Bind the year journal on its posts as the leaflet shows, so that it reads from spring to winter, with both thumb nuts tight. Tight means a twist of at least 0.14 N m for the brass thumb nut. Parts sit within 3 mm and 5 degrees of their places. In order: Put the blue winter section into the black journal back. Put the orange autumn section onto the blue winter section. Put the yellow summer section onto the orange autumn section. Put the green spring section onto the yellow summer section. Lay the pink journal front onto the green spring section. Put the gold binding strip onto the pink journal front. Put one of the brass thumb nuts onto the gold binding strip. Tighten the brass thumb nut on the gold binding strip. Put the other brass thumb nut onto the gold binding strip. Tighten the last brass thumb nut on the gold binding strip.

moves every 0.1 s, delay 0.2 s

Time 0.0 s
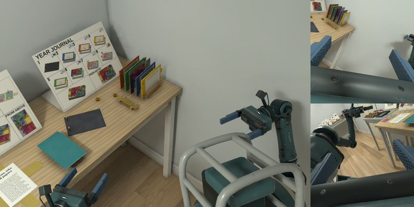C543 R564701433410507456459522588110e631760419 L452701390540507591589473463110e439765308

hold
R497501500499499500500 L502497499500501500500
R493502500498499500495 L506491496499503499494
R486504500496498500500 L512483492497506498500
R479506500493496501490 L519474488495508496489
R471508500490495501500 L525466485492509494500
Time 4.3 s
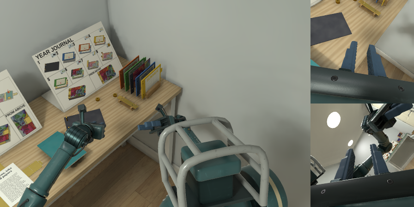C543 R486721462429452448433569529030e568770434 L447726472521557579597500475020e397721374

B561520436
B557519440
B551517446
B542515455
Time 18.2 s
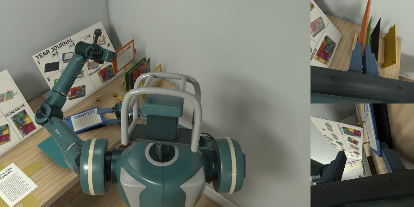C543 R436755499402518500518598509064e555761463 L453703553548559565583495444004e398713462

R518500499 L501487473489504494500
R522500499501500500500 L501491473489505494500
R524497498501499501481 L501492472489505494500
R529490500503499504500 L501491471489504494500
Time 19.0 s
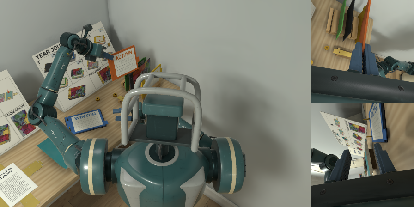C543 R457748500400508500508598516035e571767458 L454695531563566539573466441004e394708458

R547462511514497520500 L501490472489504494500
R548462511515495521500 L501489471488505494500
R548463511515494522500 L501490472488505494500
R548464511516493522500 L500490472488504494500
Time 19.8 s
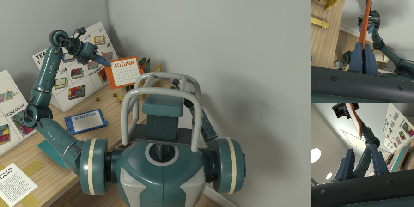C543 R494718508413457478452574547030e571769455 L454687507577563510558437449004e391708455

R494490497 L500496492497501498500
R494495498500500501500 L500499497
hold
L500500500500501500500
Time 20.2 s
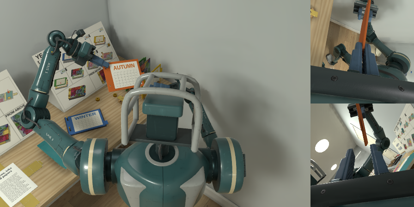C543 R494713507416452473446568549030e568768457 L454685503580560504555432451004e389707453

hold
hold
R495499499500499500500
R490497498501499499495
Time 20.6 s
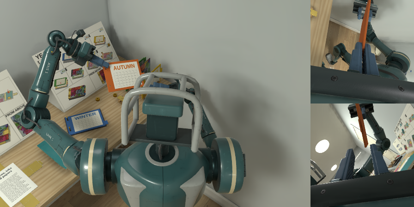C543 R493713507416452474445568549030e568768457 L454685503579561503554432451004e390707453

R482493497
R478491495501499499495
R478490494
R483491495
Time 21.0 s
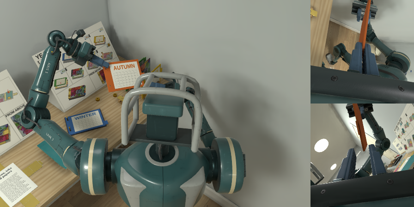C543 R487711506416453472446568549020e564767459 L454685503579561504554432451004e390707453

R490495497
R496498499
hold
hold
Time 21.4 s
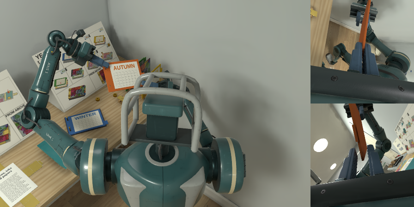C543 R482708504416453471446568549020e562766459 L454685503579561504554432451004e390707453

R500500500500500500480
hold
hold
hold
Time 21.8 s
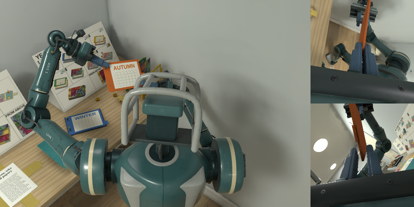C543 R482708504416453471446568549008e562766459 L454685503579561504554432451004e390707453

hold
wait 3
L500500500500500500516
hold
hold
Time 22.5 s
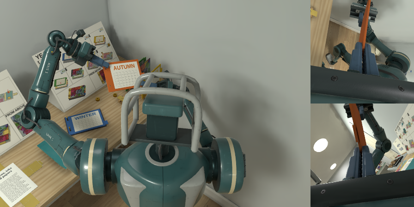C543 R482708504416453471446568549003e562766459 L454685503579561504554432451011e390707453

hold
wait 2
L498498500
L494495500
R498501500499500499500e496502498 L490493501
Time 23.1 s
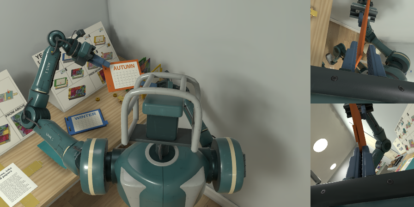C543 R482708504416454471446568549003e562766459 L454685503579561504554432451020e390707453

R496503500498501498500e497502498 L488493503502499502500
R489508499496501496500 L494499508506497504500
R481516499493502491500 L505511515510496507500
R469527498489503485500 L517524522513495510500
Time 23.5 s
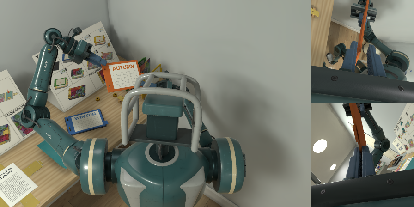C543 R481709504415455473448570548003e561766459 L450683504578562506556434450020e390705453

R460535498486505479500 L526534527517493512500
R454539496484505476500 L531540529520493513500
R454541497483506475500 L531542529522492513500
R455540497483506475500 L529544529522492513500
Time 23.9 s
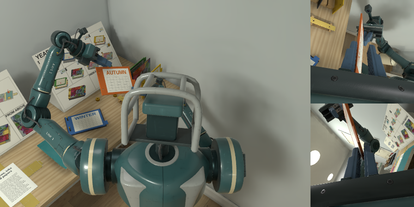C543 R465723503405474485470589535005e564767458 L458696515565570529571458443020e390708454

R457540496484505476500e499482517 L527545527523492512500
R462537496486504479500 L527544525521494509500
R468533496488504483500 L527543523518495506500
R478527498491503488500 L527540522514497503500
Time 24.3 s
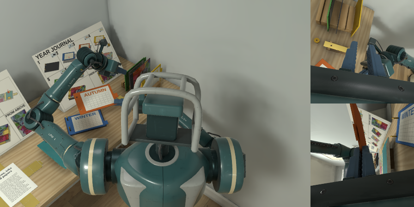C543 R449738501400502494501598518003e563760464 L469712525550567554581486442020e391716455

R488519499495502494500 L525534520509498501500
R495512499498501497500 L520526517505499500500
R498506499 L514517513
L506509508
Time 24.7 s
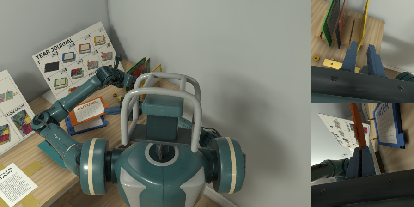C543 R441748500401517498516598507003e560758466 L479727534546559567583499444020e397723459

hold
hold
hold
L500500500
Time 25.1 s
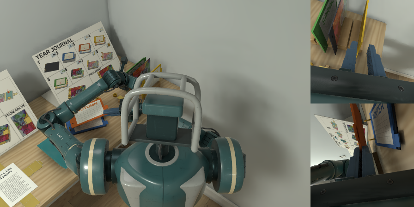C543 R441749500402517498517598507003e560758466 L482730537546558568583499445020e398725460

R499500500 L501501501
R497501500 L503504504
R494502499 L505508508
R491503497 L509514514
R489504496501501501500 L512517518
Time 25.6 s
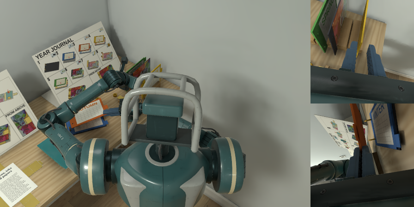C543 R440749500402517498517598507003e559758466 L483731538546558568583499445020e399725461

R492505498 L511516517500499500500
R496505499 L509512513
R499506500 L505507507
R500506499 L502503504500500500480
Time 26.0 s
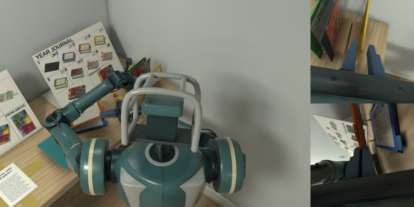C543 R436751499401516499516598507003e557759465 L487737545545558568583499445020e405728465

R500506500
R500506500
R500505500
R500503500
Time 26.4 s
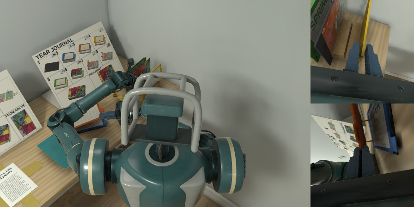C543 R436754499401516499516598507003e556760464 L488739547545558568584499445004e406729465

R500502500
hold
hold
hold
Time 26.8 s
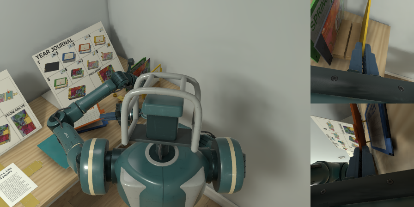C543 R436755499401516499516598507003e556760464 L488739547545558568584499445004e406729465

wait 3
R501499499
hold
R500500500
hold
R500500500500500500540 L500499500
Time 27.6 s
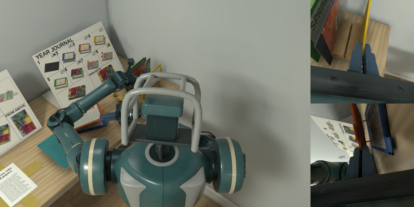C543 R436755499401516499516598507003e557760464 L488739547545558568584499445004e406728465

R500500500500500500540 L500494500
R500500500500500500540 L500487499
R500500500500500500540 L498475496
L496464493
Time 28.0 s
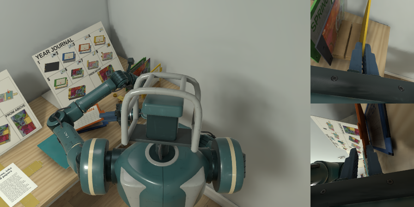C543 R436755499401517499516598507026e556760464 L488736547545558568584499445004e406727466

L493455489
L490450485
L488449482500500499500e490474496
R502500500 L487452480499501499500
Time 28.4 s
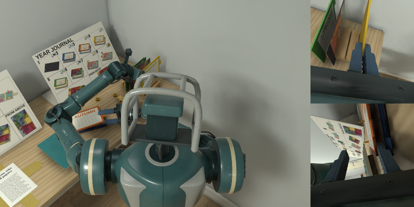C543 R436755499401516499516598507057e556760464 L485719542545558568584499445004e404719466

R506500499 L486460480496502497500
R512500499 L485472480493503496500
R518498499 L484481481490504494500
R524495500501499502479 L483487481488504494500
